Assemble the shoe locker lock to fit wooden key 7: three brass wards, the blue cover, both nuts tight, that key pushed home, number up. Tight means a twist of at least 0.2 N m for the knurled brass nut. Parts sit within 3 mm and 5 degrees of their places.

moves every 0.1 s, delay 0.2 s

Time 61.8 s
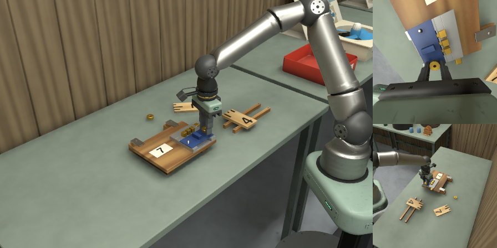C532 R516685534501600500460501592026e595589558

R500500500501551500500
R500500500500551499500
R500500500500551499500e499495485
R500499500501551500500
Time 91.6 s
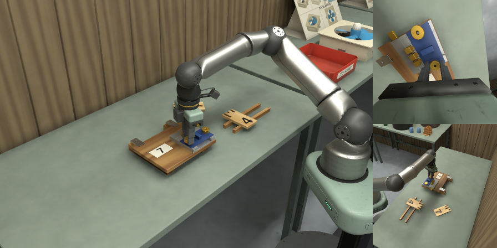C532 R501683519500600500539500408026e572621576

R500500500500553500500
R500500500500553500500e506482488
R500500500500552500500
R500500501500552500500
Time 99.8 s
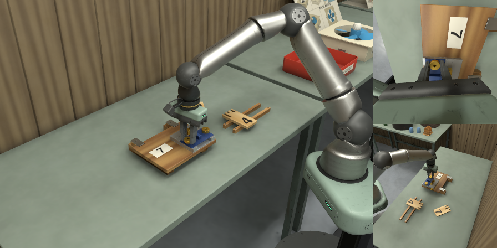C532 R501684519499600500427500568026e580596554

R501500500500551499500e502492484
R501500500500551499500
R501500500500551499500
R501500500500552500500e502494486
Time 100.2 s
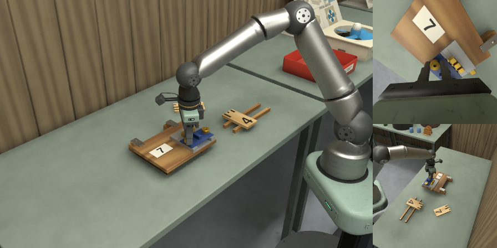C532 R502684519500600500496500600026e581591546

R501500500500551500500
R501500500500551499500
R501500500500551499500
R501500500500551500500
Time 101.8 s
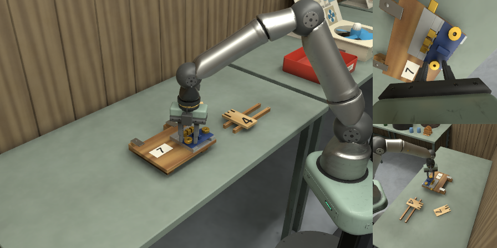C532 R502684519500600500600500492036e583586531

R500500500500446500500
R500500500500446500500e498505516
R500501500500446500500
R500501501500446500500
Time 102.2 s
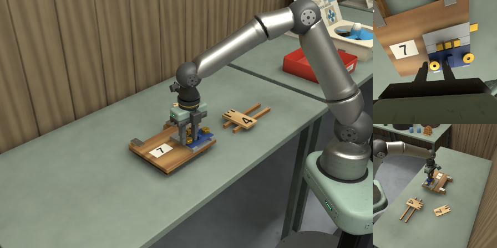C532 R502684519500600500573500568036e582588537

R501500500500446500500e498507517
R500500500500446500500
R500500500500446500500
R500500500500446500500e497510519
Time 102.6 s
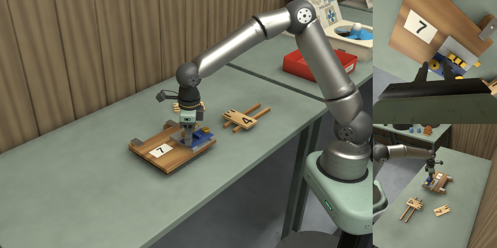C532 R502684519500600499499501600036e582590544

R500500501500446501500
R499500501500446501500e496513520
R500500499501446500500
R499501500501446500500
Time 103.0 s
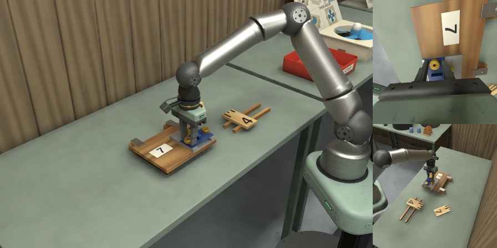C532 R502684519500600499425500566036e581595552

R500500500500446500500e494516521
R500500501500446500500
R500501500500446500500
R500501499500446500500e494519517
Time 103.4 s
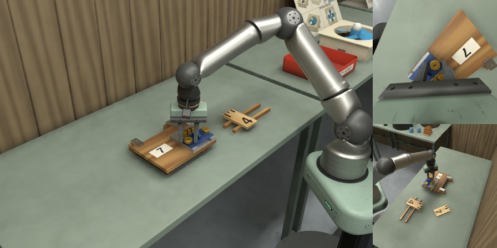C532 R502684519500600500400500499036e578601561

R500500500500446500500
R500500500500446500500e494520516
R500500499500446500500
R500501500500448500500
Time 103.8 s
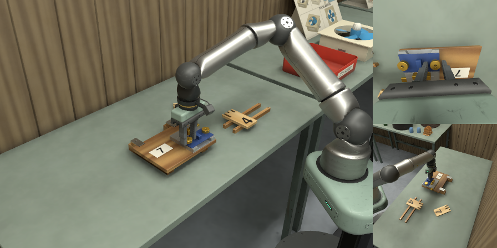C532 R502684519500600500442500419036e576609568

R500500499500454500500e494518511
R500500499500464500500
R500500500500480500500
R500500500500494500500
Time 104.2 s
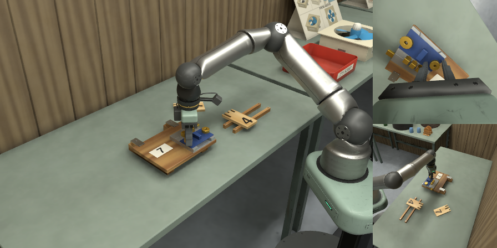C532 R501684519500600500512500401036e573617574

hold
R500500500500500500465
hold
hold
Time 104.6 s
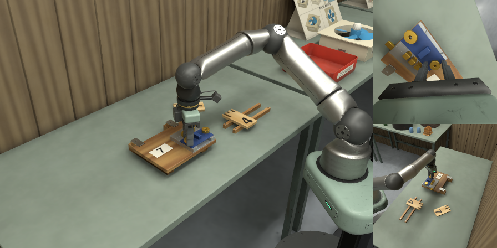C532 R501684519500600500523500403036e572619575

hold
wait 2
R500500500500523500500
R500500500500547500500e506484491
R500500500500554500500
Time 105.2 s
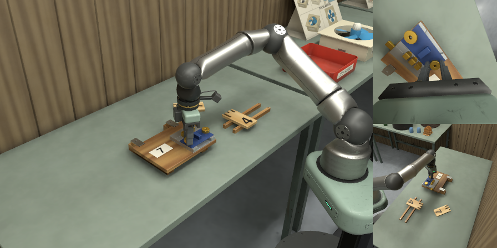C532 R501684519500600500519500402026e572619575

R500500500500554500500
R500500500500554500500e506482487
R500500501500554500500
R500500501500554500500
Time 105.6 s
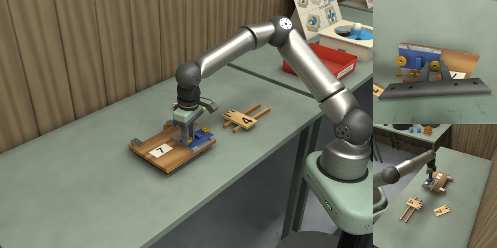C532 R501684519500600500441500420026e575611570

R500500501500554500500e506482483
R500500501500554500500
R500500501500554500500
R501500501500554499500e504486482
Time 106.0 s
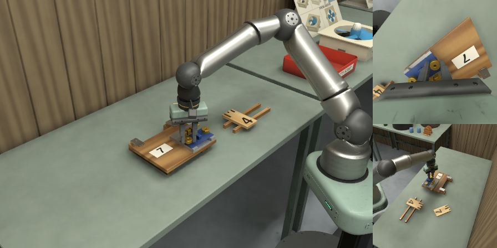C532 R501684519500600499401499490026e578603563

R501500501500554499500
R501500501500554499500
R501500501500554499500e503489481
R501500501500554499500
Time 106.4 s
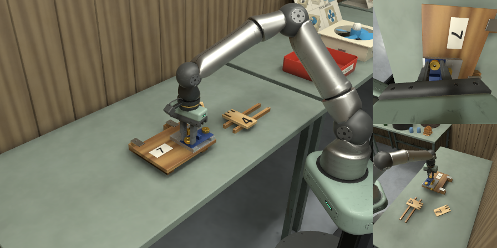C532 R501684519499600499426500567026e580596554

R501500500500555499500e502491482
R501500500500554499500
R501500500500554499500
R501500500500554499500e501494485
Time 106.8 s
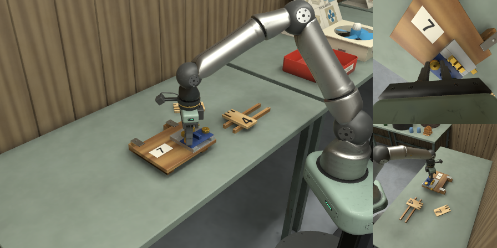C532 R501684519499600499500501600026e581591546

R501500500500554499500
R501500500500554499500
R501500500500554499500
R501500500500554499500e501497488
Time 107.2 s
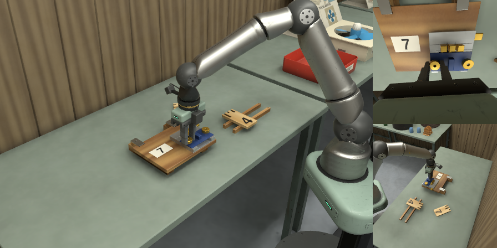C532 R501684519499600500566501575026e582588539

R501500500500553499500
R501500500500546500500
R501500500500536500510
R501500500500521499500
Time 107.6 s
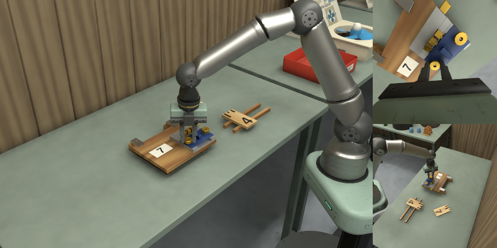C532 R501684519499600499600501493026e582587532

hold
hold
R499500499500496501500
R499500500500478501500
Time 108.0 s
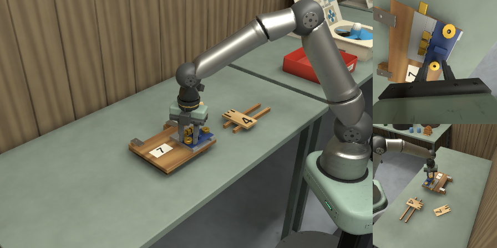C532 R502684519500600499594500467036e583586530

R500500500501459500500e500503512
R501500500501450500500
R501500500500449500500
R500500500500449500500
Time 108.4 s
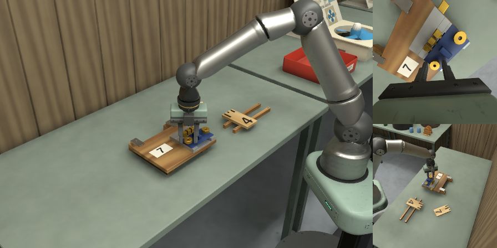C532 R502684519500600500600500509036e583587532

R500501501500449500500e498505516
R500500501500449500500
R500500501500449500500
R500500499500449500500
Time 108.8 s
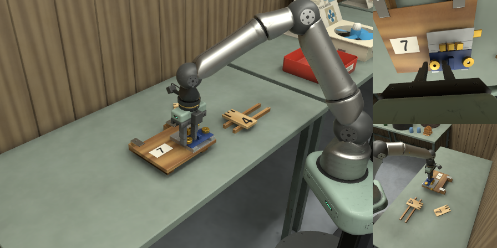C532 R502684519499600500563501577036e582588538

R500500500500450500500e497508518
R500500501501450500500
R500501501500449500500
R500500499500449500500e497510518
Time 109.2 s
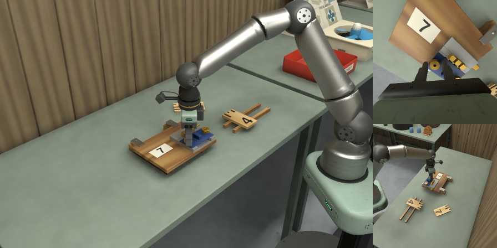C532 R502684519500600500491500600036e582591545

R499500500500449500500
R500500500500449500500
R500500500500449500500e496513519
R500500500500449500500
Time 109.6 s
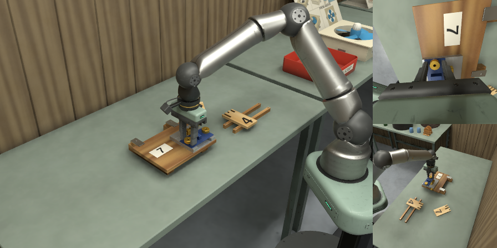C532 R502684519500600500423500563036e580595553

R499501500500449500500
R500500500500449501500e495516518
R500500500500449501500
R500501500500450500500
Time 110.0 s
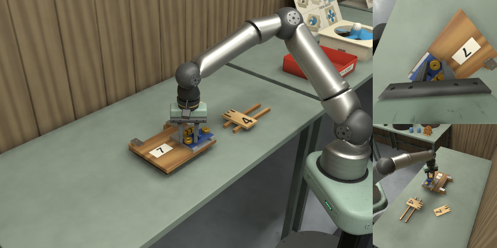C532 R501684519500600500401500490036e578601561

R500501499500449500500e493518515
R500500500500449500500
R500500500500449500500e493519514
R500500499500449500500
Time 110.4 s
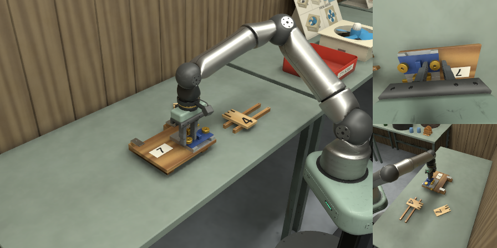C532 R501684519500600500430500429036e576609568

R500500500500451501500e494519512
R500500500500460501500
R500501500500472500500
R500500500500485500500
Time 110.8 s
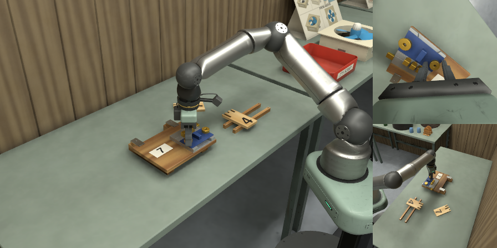C532 R502684519499600500507500400036e573617574

hold
R500500500
R500501499500500500465
hold
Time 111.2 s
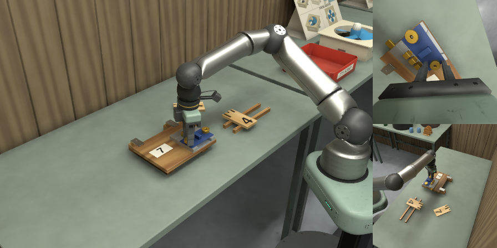C532 R501684519499600500526500404036e573619575

R500500500
hold
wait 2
R500500500500523500500
R500500500500546499500e504485491
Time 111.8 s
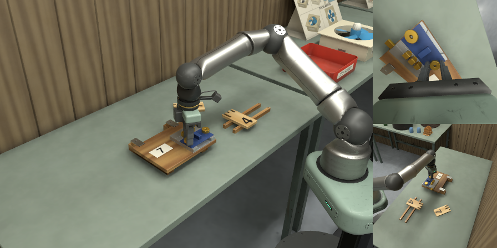C532 R501684519499600500526500404026e572619575

R500500500500553499500
R500500500500553500500
R500500500500553500500e506482487
R500500501500553500500
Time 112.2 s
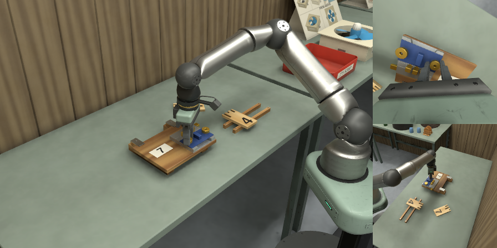C532 R501684519500600499472499404026e574614572

R500500501500553500500
R500500501500553500500e505483484
R500500501500553499500
R500500501500553499500
